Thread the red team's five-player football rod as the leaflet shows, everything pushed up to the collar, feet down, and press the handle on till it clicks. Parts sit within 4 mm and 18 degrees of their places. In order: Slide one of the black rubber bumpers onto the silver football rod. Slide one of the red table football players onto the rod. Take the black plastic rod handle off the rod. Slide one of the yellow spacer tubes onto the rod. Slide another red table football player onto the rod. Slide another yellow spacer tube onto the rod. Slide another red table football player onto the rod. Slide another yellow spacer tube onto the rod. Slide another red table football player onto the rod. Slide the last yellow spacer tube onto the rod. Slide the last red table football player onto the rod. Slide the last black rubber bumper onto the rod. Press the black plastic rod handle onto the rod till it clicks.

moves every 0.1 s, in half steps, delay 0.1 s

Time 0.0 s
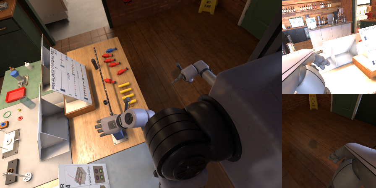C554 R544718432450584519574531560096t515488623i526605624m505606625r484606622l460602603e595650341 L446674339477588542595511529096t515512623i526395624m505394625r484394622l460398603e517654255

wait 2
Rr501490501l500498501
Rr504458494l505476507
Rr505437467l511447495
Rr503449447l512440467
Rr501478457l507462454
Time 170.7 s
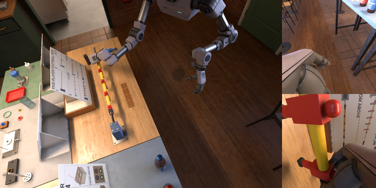C554 R385724504485562577406516469024t515526624i522566626m505565625r488543556l472540551e473690530 L568736431449586507459469586096t515512623i526395624m505394625r484394622l460398603e641694506

Rt502510498
Rt502511497i500493498m500497499
R503500494t502509498i500495499m500498499
Rt501503500i500498500m500499500
Rt500499500i500501500m500501500
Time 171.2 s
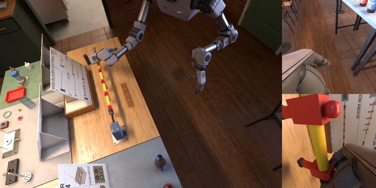C554 R385724504484563576407515468024t515526624i522566626m505565625r488543556l472540551e473690530 L567736431449586507459469586096t515512623i526395624m505394625r484394622l460398603e641694506

Rt500499500
Rt500499500i500501500m500501500
Rt500499500i500501500m500502500
Rt500497500i500503500m500504500
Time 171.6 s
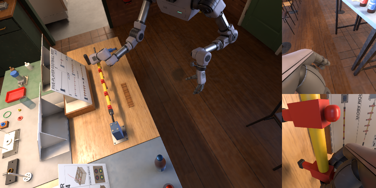C554 R385724503484563576407515468027t514524625i522567626m505566625r488543556l472540551e473690530 L568736431449586507459469586096t515512623i526395624m505394625r484394622l460398603e641694506

Rt501494500i501507500m500507500r500499503l500499502
Rt501491500i501510500m500510500r500499505l500498505
Rt501492500i501509500m500510500r500499505l501498506
Rt500495500r500499505l500499505
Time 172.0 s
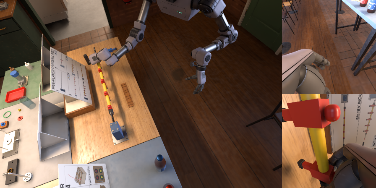C554 R385724503484563576407515468043t515517625i523576626m505575625r488542560l473538555e473690530 L568736431449586507459469586096t515512623i526395624m505394625r484394622l460398603e641694506

Rr500499504l500500503
Rr500498504l500500502
hold
R498496502
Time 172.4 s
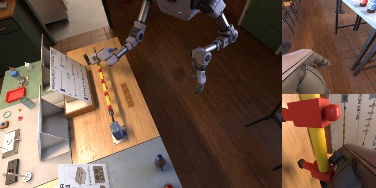C554 R385724503484563576407515468051t515514625i523579626m505580625r489540565l473538559e473690530 L568736431449586507459469586096t515512623i526395624m505394625r484394622l460398603e641694506

R496480504
R489462507
R483444512498494500500
R476438520498486500500
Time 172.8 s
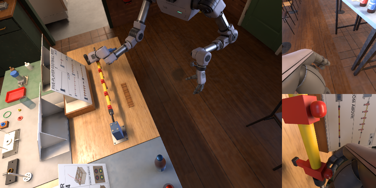C554 R384718505484563576407516467051t515514625i523579626m505580625r489540566l473538559e472690530 L568736431449586507459469586096t515512623i526395624m505394625r484394622l460398603e641694506

R475462526496476500500
R475492526494468499500
R477504526492466499500
R478506524492466499500
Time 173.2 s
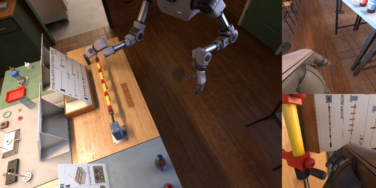C554 R378712509470566569415514449051t515514625i523579626m505580625r489540566l473538559e472694537 L568736431449586507459469586096t515512623i526395624m505394625r484394622l460398603e641694506

R478506524492464499500
R477506526490464499500
R477506528490466499500
R475504526492466499500
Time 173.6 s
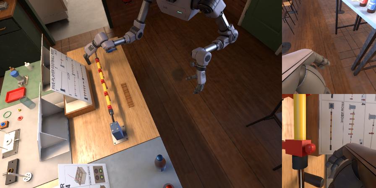C554 R372713515452571552434510426051t515514625i523579626m505580625r489540566l473538559e470700553 L568736431449586507459469586096t515512623i526395624m505394625r484394622l460398603e641694506

R475504526492464499500
R475506528490464499500
R475506528490464499500
R475506528490466499500
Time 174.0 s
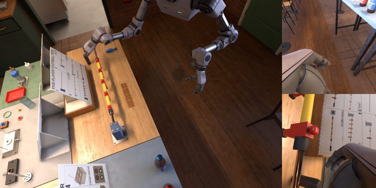C554 R367715519442573536454506412051t515514625i523579626m505580625r489540566l473538559e466701566 L568736431449586507459469586096t515512623i526395624m505394625r484394622l460398603e641694506

R475508526492466497500
R476510524492468497500
R474516520492476499500
R479524514496488500500
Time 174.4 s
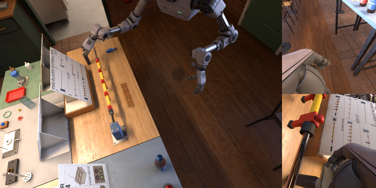C554 R361716524436575516476501403051t515514625i523579626m505580625r489540566l473538559e460697584 L568736431449586507459469586096t515512623i526395624m505394625r484394622l460398603e641694506

R487518507
hold
hold
hold
hold
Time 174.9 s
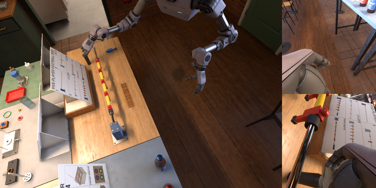C554 R359719525436576514480500402051t515514625i523579626m505580625r489540566l473538559e458695587 L568736431449586507459469586096t515512623i526395624m505394625r484394622l460398603e641694506

hold
R502500498
hold
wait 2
R492514501
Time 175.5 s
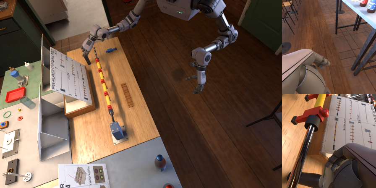C554 R359719524436576514480500402051t515514625i523579626m505580625r489540566l473538559e458695587 L568736431449586507459469586096t515512623i526395624m505394625r484394622l460398603e641694506

R484528500
R480534502
R480536504
R481534504500498500500
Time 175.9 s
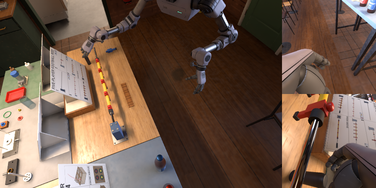C554 R356725525436576514480500402051t515514625i523579626m505580625r489540566l473538559e458695584 L568736431449586507459469586096t515512623i526395624m505394625r484394622l460398603e641694506

R486528503
R492516503
hold
R500500500
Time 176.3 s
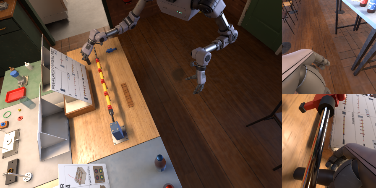C554 R353730525436576513480500402051t515514625i523579626m505580625r489540566l473538559e457695582 L568736431449586507459469586096t515512623i526395624m505394625r484394622l460398603e641694506

hold
Rt500502500i500498500m500498500
Rt500506500i499494500m500495500
Rt500509499i499491499m500492500
Rt500511499i499489499m500490500
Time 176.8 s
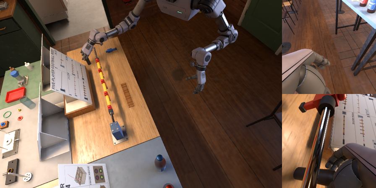C554 R353730525436576513480500402041t515519624i523574626m505575625r489540566l473538559e457695582 L568736431449586507459469586096t515512623i526395624m505394625r484394622l460398603e641694506

Rt500511500i499489500m500489500
Rt500509500i500496500m500490500
Rt500496500i500501500m500495500
Rt501509497i500494498m500497498
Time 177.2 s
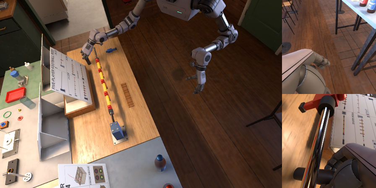C554 R353730525436576513480500402029t514524625i522568626m505566626r489540566l473538559e457695582 L568736431449586507459469586096t515512623i526395624m505394625r484394622l460398603e641694506

Rt503526492i499485496m500490495r500501498l500500498
Rt504534488i499483495m500488494r500500497
R500496500i499483495r500500497l500500497
R500478502498502498500i499482495m500487495r500500497
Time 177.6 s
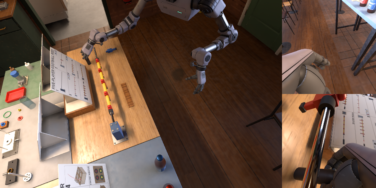C554 R353730525436576513480500402026t515526624i522568625m505565625r489540563l473538557e457695582 L568736431449586507459469586096t515512623i526395624m505394625r484394622l460398603e641694506

R497460508495504493500r500500497l500500498
R490454517487508487500i498481494r500500497l500500498
R487456527482512480500t504532488i498480493m500485493r500501497l500500498
R487462531478514476500t504535486i498478492m500484492r500501497l500501498
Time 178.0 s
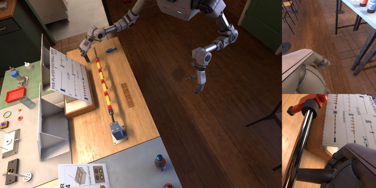C554 R352721529444582510474494404026t515526624i522568626m505565625r489540559l473538554e453691588 L568736431449586507459469586096t515512623i526395624m505394625r484394622l460398603e641694506

R487464531477516474500t505537484i498477492m500483492l500501498
R487464533477516474500t505538484r500501498l500501498
R489466533479516474500l500501498
R490470535479516474500t506537484r500501499
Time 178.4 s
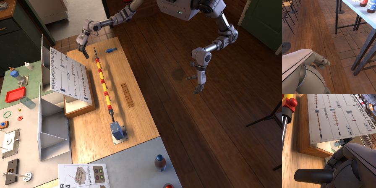C554 R350715534459591502463485408025t514526624i522567626m505565624r488542557l473539552e448685595 L568736431449586507459469586096t515512623i526395624m505394625r484394622l460398603e641694506

R490474535477516474500t506536485i498478492m500484493r500501499l500501499
R492478535477516474500t506535486i498479493m500485494
R494480536479514474500
R496482536479514474500t506534487
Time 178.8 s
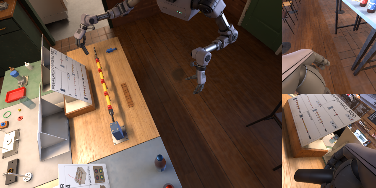C554 R349710542480597488447479418025t514526624i522567626m505565625r488543556l472540551e443674605 L568736431449586507459469586096t515512623i526395624m505394625r484394622l460398603e641694506

R496484538477516474500t506533487i498480493
R498490538476516476500m500486494
R500494538478516476500t505532488
R504498539479516474500
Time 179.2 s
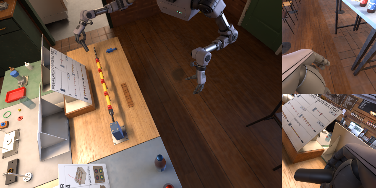C554 R350707549494596474435477427025t515526624i522567626m505565625r488543556l472540551e442668612 L568736431449586507459469586096t515512623i526395624m505394625r484394622l460398603e641694506

R506500541479514474500
R508506543477516474500
R510512541476516476500
R514518542479514474500
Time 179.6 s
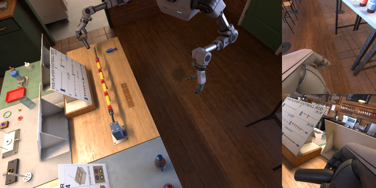C554 R352708557508590458423479440025t515526624i522567626m505565625r488543556l472540551e442660619 L568736431449586507459469586096t515512623i526395624m505394625r484394622l460398603e641694506

R516522544479514474500
R520526544479516474500
R521530546479516474500
R521532546477516474500
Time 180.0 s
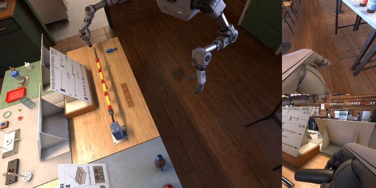C554 R356713566519580443413486452025t515526624i522567626m505565625r488543556l472540551e443656624 L568736431449586507459469586096t515512623i526395624m505394625r484394622l460398603e641694506

R522530544477514474500
R520530540479514474500
R519534534480514476500
R509534513486510482500
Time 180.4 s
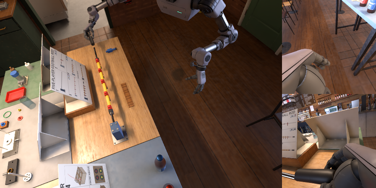C554 R361720575525563426406497465025t515526624i522567626m505565625r488543556l472540551e445658624 L568736431449586507459469586096t515512623i526395624m505394625r484394622l460398603e641694506

R501530494491506491500
R497518488496502496500
hold
hold
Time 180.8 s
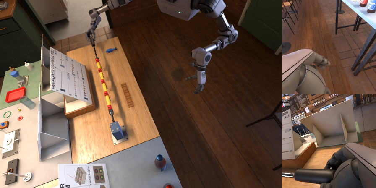C554 R361724574526558423405500468025t515526624i522567626m505565625r488543556l472540551e444663621 L568736431449586507459469586096t515512623i526395624m505394625r484394622l460398603e641694506

hold
R505502486
R511506473502500500500
R513506473
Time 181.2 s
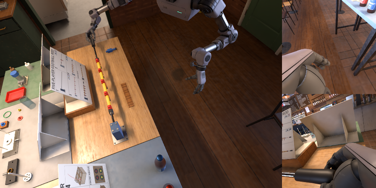C554 R362724572526559423405500468025t515526624i522567626m505565625r488543556l472540551e445663621 L568736431449586507459469586096t515512623i526395624m505394625r484394622l460398603e641694506

R510502477
R509500471
R512498461
R517500453m500487495
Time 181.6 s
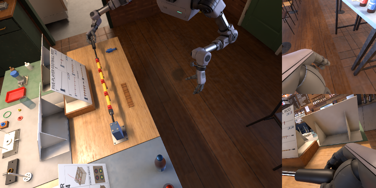C554 R364725566526559424405500468025t515526624i522567626m505564625r488543556l472540551e446663623 L568736431449586507459469586096t515512623i526395624m505394625r484394622l460398603e641694506

R517500455
R514500465
R509498475500500502500
R508498481
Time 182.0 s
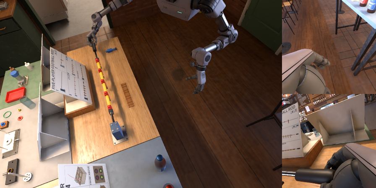C554 R367725557526559424405500468025t515526624i522568626m505565625r488543556l472540551e448664625 L568736431449586507459469586096t515512623i526395624m505394625r484394622l460398603e641694506

R508498481
R509500475
R511500471
R511500473
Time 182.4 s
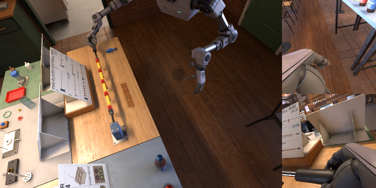C554 R367725556525561424405500469025t513526624i522567625m505565625r488543556l472540551e449664625 L567737432449586508459468586096t515512623i526395624m505394625r484394622l460398603e641694506

Rt506532488i498481494m500485494
hold
Rt506533487m500485493
hold
R508498481
R505498488496498500500
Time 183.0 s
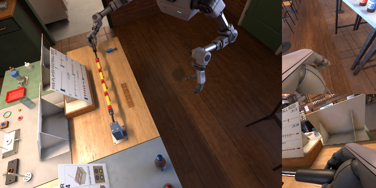C554 R368725556525560424405500469025t512526624i522567625m505565624r488543556l472540551e449664625 L567737432449586508459468586096t515512623i526395624m505394625r484394622l460398603e641694506

R503498494
R500498502
R499498508
R497498512
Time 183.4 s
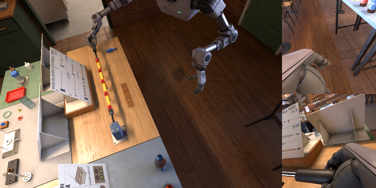C554 R367725557525559423405500469025t513526624i522568626m505565625r488543556l472540551e448664625 L568736431449586507459469586096t515512623i526395624m505394625r484394622l460398603e641694506

hold
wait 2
Rt502517495i499490497m500492497
Rt499500500i500499500m500499500
R497498512t500499500i500501500m500501500
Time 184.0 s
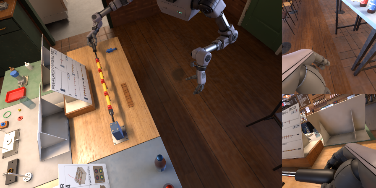C554 R367725557525559423405500468025t513526624i522568626m505565625r488543556l472540551e448664625 L568736430449586507459469586096t515512623i526395624m505394625r484394622l460398603e641694506

hold
Rt500500499i500500499m500500499
Rt500499500m500500499
Rt500495500i500504500m500503499
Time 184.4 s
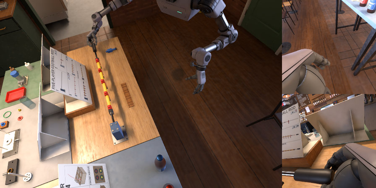C554 R367725558525559423405500468030t513524624i523571626m505568625r488543556l472540551e448663625 L568736431449586507459469586096t515512623i526395624m505394625r484394622l460398603e641694506

Rt501492501i501507500m500508500r500498505l500499504
Ri501508500m500511500r500497506
Rt502496500i500504499m500507500r500498508l500499504
Ri500501500m500502500l500499504
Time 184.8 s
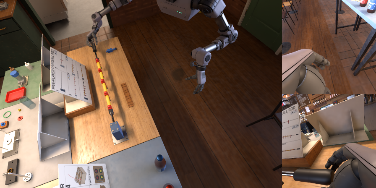C554 R367725558525559424405500468046t514517624i523578626m505577625r489540561l473539554e448663625 L568736431449586507459469586096t515512623i526395624m505394625r484394622l460398603e641694506

Ri500499500r500500504l500499504
R497490506
R495474514l500499502
R489452525
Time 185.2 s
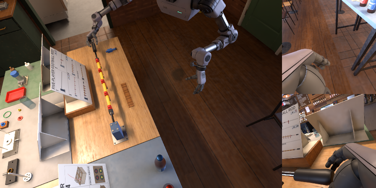C554 R367724559525559424405500468046t515516624i523578625m505577625r489540565l473538558e448662625 L568736431449586507459469586096t515512623i526395624m505394625r484394622l460398603e641694506

R486430537
R488426535
R494438520
R499462506
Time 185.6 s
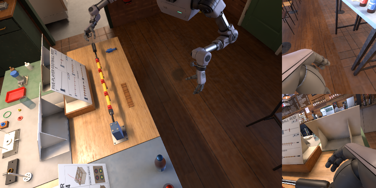C554 R364709566525560424405500469046t515516624i523578625m505577625r489540566l473537559e444643631 L567736431449586507459469586096t515512623i526395624m505394625r484394622l460398603e641694506

hold
R500498500
hold
hold
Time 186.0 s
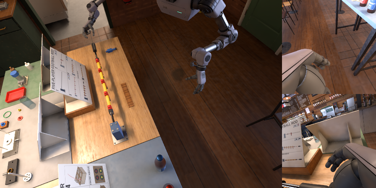C554 R364706566525559424405500468046t515516624i523578625m505577625r489540566l473537559e443641631 L568736431449586507459469586096t515512623i526395624m505394625r484394622l460398603e641694506

hold
hold
hold
hold
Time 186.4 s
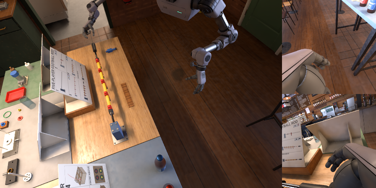C554 R364706566525559424405500468046t515516624i523578625m505577625r489540566l473537559e443641631 L568736431449586507459469586096t515512623i526395624m505394625r484394622l460398603e641694506

hold
hold
hold
hold
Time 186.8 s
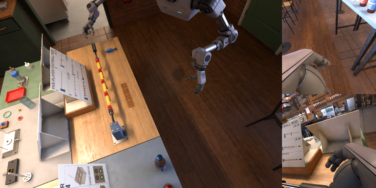C554 R364706566525559424405500468046t515516624i523578625m505577625r489540566l473537559e443641631 L568736431449586507459469586096t515512623i526395624m505394625r484394622l460398603e641694506

done
